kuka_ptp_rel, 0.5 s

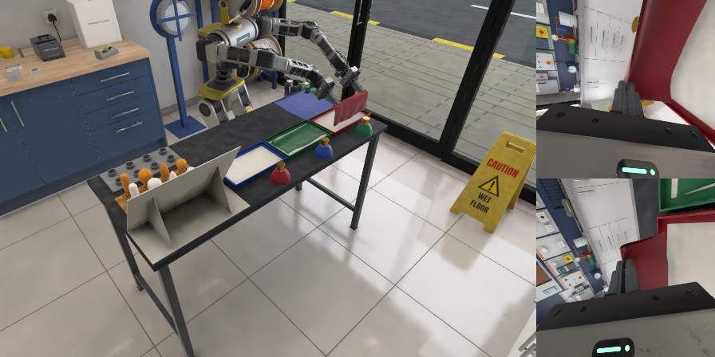R joints 90 -7 -117 62 -141 73 18, 640 13 151, 83 -26 -50, -47 14 -87, 4. L joints 84 39 -104 73 40 -19 -33, 699 204 151, 83 -26 -50, -48 15 -87, 4. Torso joints 423. Base. Camera 1145 -1499 967, -39 66 -64, 86 51 0

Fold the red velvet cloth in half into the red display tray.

R: GRIP(5.9)
L: GRIP(5.3)
